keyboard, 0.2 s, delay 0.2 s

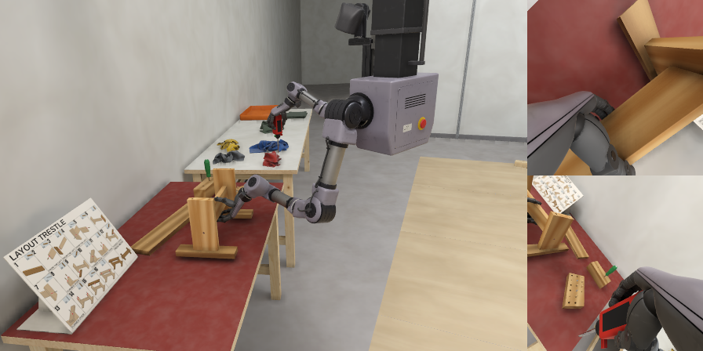R 50 445 1967, -9 99 13, -99 -8 -8, 31, tips -7 19 121, 22 61 123, 5 70 125, -13 77 122, -32 65 110. L -248 667 1437, -98 2 19, -2 -100 1, 74, tips 15 -1 125, 24 -89 125, 5 -90 126, -15 -90 122, -37 -91 108. Base. Camera 801, -2 34 94, 100 6 0

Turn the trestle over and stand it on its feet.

R> x15 L> f5 x15
